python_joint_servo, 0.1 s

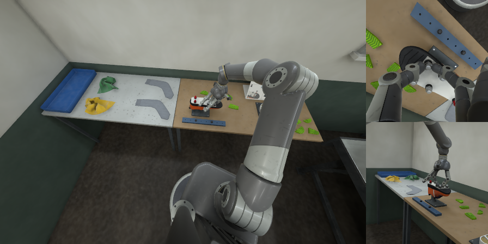R joints -3 53 29 83 -46 61 -121, 654 237 181, 0 0 -100, -82 57 0, 13, tips 0 -16 176, 30 121 160, 0 20 176, -30 126 155. Torso joints 882. Camera 0 186 935, 44 23 -87, 45 -89 0
arm.servo_j([-0.058, 0.926, 0.500, 1.440, -0.799, 1.059, -2.113])
arm.gripper.move(0.013)
arm.move_thumb(0.000, -0.016, 0.176)
arm.move_index(0.030, 0.121, 0.160)
arm.move_middle(0.000, 0.020, 0.176)
arm.move_ring(-0.030, 0.126, 0.155)
torso.move(0.882)

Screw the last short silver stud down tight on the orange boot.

arm.servo_j([-0.111, 0.905, 0.419, 1.446, -0.704, 1.029, -1.690])
arm.gripper.move(0.000)
arm.move_thumb(0.000, -0.006, 0.173)
arm.move_index(0.030, 0.124, 0.157)
arm.move_middle(0.000, 0.013, 0.174)
arm.move_ring(-0.030, 0.126, 0.156)
